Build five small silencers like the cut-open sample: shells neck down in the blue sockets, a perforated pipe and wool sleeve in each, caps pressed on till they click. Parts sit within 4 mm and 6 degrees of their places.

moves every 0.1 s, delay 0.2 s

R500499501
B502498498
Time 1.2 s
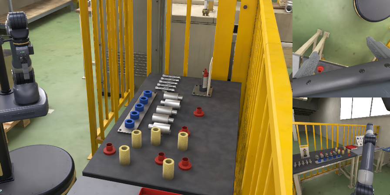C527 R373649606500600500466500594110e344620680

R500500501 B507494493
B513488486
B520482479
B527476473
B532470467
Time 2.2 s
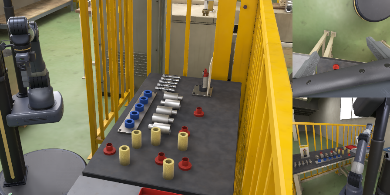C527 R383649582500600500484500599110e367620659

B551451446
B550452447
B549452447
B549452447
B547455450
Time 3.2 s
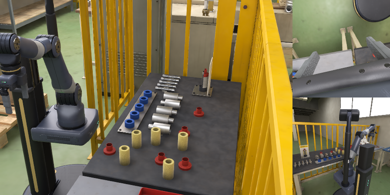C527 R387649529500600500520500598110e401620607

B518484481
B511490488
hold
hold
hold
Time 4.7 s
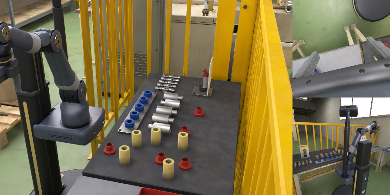C527 R386634521500600500526500596110e404607597

R501477501e500478501
R500477501e500478500
R500477500e500478500
R500477500e500478500
R501477501e500477500
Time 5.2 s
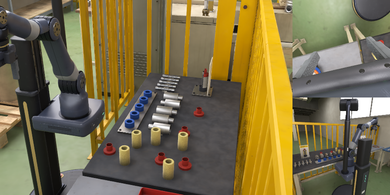C527 R386622521500600500526500596110e404594597

R501477501e500477501
R501477501e500478501
R500476501e500478501
R500477501e500478500
R500478501e500478500
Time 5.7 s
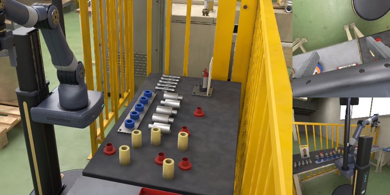C527 R386610521500600500526500596110e404582597

R501480500e500479499
R501483500e500479501
R501488501e501482502
R500493501e500490502
R500497501
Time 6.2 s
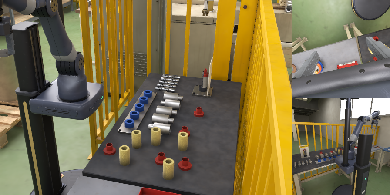C527 R386600520500600500526500596110e404570597

hold
R501499501
hold
R501499501500500500460
R503501503500500500460
R507505507500500500460
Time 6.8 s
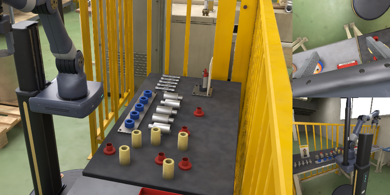C527 R386600520500600500526500596110e404570598

R515511513500500500467
R524517520500500499500
R532523526
R535526530499500499500
R536528531
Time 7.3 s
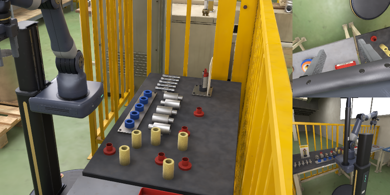C527 R394606527501600500526500597067e409563610

R536528531500500499500
R537528530500500498500
R537528530
R536528530
R536529530500500499500
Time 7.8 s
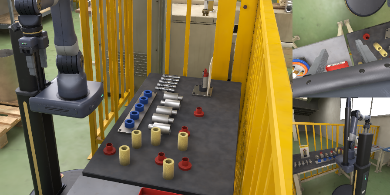C527 R413622543503600499526500596066e415558629

R536529530500500498500
R537529531
R537528530500500498500
R536528530
R536529530500500498500
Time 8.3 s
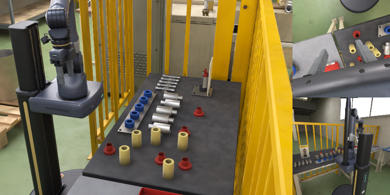C527 R433638559504600499526500596066e415557640

R536528530
R535528529
R536529529500500498500
R536529529
R537529530500500498500
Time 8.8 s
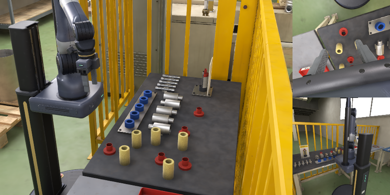C527 R453654574506600498526500596066e415557642

R537529529
R536529529500500498500
R536529529
R536528529500500498500
R537529529
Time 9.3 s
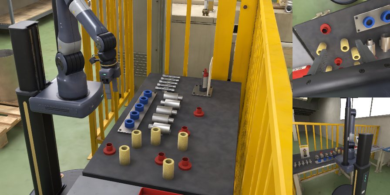C527 R473670591508600497527500596066e422558636

R537529530500500498500
R537529530
R537529529500500498500
R537530529
R537529529500500498500
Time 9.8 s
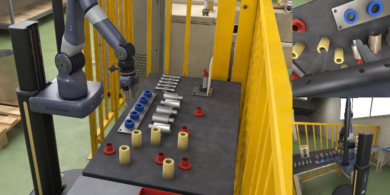C527 R492685606510599497527501596066e441562631

R537529529
R537529529500500498500
R535528527
R533526525
R526520520
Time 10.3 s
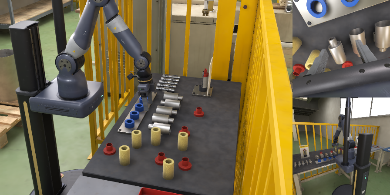C527 R512701622512599496527501596066e464572634

R517513513500500498500
R508506506
R503502502
hold
hold
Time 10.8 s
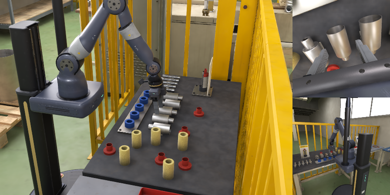C527 R522709630514599496527500596066e472578637

hold
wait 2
R499499498
hold
hold
R499500499
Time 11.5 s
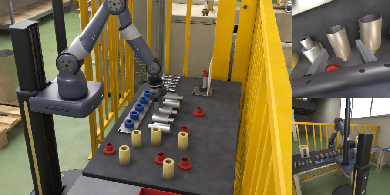C527 R522709630514599496527500596066e472578636

R499504497
R499511496
R499520497
R499525498501500500500
R499522499
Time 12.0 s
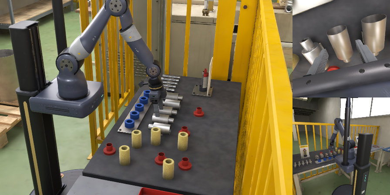C527 R522714628514599496527500596066e476581635

R499516499500500500460
R499509500500499500460
R500504500500499500460
R500501500500500500460
R499500500500500500490
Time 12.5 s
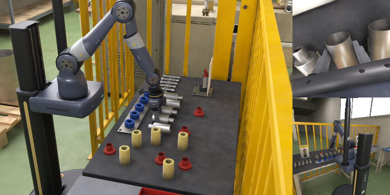C527 R522722628513599497527500596048e481587634

R499500500500500500490
R499500500500500500490
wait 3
R499495500
R498490500500501501500
R496488500501502504500
R492487501503503508500
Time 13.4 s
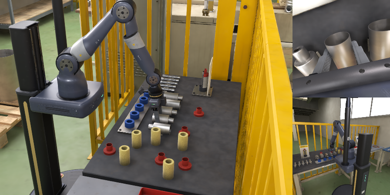C527 R522721628513599497527500596048e480585634

R488486502504504512500
R485486503505505515500
R485486503506506517500
R485486503507506518500
R485487503507506517500
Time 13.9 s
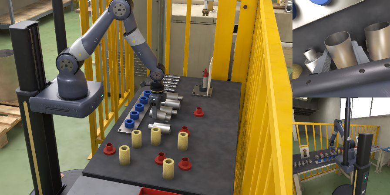C527 R517714630493600503534500594048e478583633

R484487503507506517500
R484487504508506517500
R485487504508506516500
R485487504508505516500
R485486504509506516500
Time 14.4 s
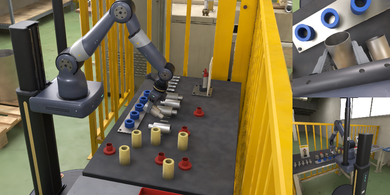C527 R509707632463591519545499590048e481587629

R486486504509506516500
R486486504509506516500
R486487504510506516500
R486487504510506515500
R486487504510506515500
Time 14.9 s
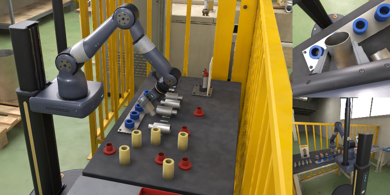C527 R501700634442572539555499584048e485593624

R487487504511506515500
R488489505511506514500
R487490504511506514500
R487491504511506514500
R488493503512506514500
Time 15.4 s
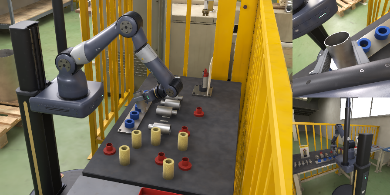C527 R495694637431545557564499577048e488600618

R490497503511505512500
R492502503509504510500
R494506502506503507500
R496509501
R497506500501501501500
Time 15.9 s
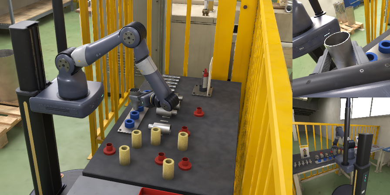C527 R490693639430517570571500571048e492611612

hold
R499500500
hold
R499500500
R499504499501499500500
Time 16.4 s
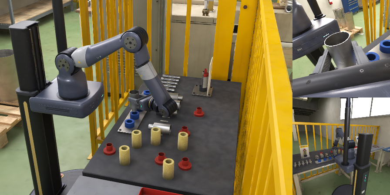C527 R489695639431514571572500570048e493613611

R500509499
R500512499
R499514500
R499515500
R499513500
